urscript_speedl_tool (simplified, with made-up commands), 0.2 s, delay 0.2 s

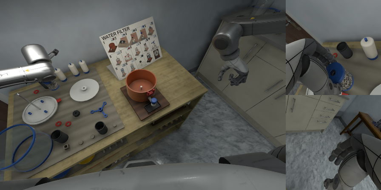R 419 464 407, 0 100 0, 91 0 -42, 42, tips 14 22 134, 26 79 135, 7 80 135, -11 44 71. L -525 521 449, -1 100 1, 97 1 -25, 40, tips 14 -22 134, 26 -78 136, 6 -78 135, -11 -47 60. Base. Head -6 55. Camera 670, 0 83 56, 100 0 0

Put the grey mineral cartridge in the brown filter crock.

right: speedl(in_tool([0.001, 0.001, 0.001, 0.00, 0.00, 0.00]), a=5)
right: rq_move(152)
right: set_thumb([0.000, 0.000, 0.000])
right: set_index([0.000, 0.000, 0.000])
right: set_middle([0.000, 0.000, 0.000])
right: set_ring([0.000, 0.000, 0.000])
left: speedl(in_tool([0.113, 0.251, -0.050, -0.02, -0.03, 0.53]), a=5)
left: rq_move(193)
left: set_thumb([0.000, 0.000, 0.000])
left: set_index([0.000, 0.000, 0.000])
left: set_middle([0.000, 0.000, 0.000])
left: set_ring([0.000, 0.000, 0.000])
set_base([0.000, 0.000, 0.00])
set_head([0.00, 0.00])
